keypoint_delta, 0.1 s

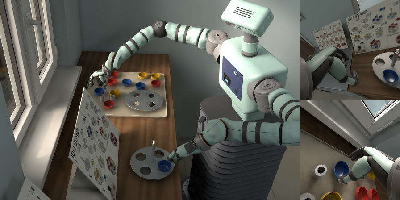R -234 1008 1526, 0 100 0, -94 0 35, 66, tips 12 0 104, 18 78 105, 3 78 105. L 141 866 855, -20 93 31, 87 2 50, 27, tips 14 -12 90, 13 -66 91, 5 -36 62. Base. Camera 1070, 3 58 81, 100 -5 0

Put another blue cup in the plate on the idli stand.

R501512501505501498497501501t500500500i500500500m500500500 L500500500504500502496500498t500500500i500500500m500500500 B500500500
